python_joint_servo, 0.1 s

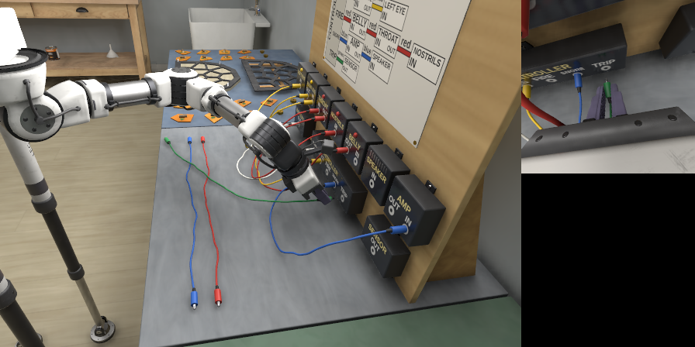R joints -38 85 89 104 -48 -77 -70, 865 -121 59, 64 1 -77, 0 -100 -1, 12. Torso joints 623. Base. Camera 574 -711 574, 18 79 -58, 98 -19 5
arm.servo_j([-0.663, 1.478, 1.559, 1.820, -0.831, -1.342, -1.224])
arm.gripper.move(0.012)
torso.move(0.623)
base.move(0.000, 0.000, 0.000)

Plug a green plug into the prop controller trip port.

arm.servo_j([-0.659, 1.478, 1.558, 1.814, -0.832, -1.339, -1.219])
arm.gripper.move(0.000)
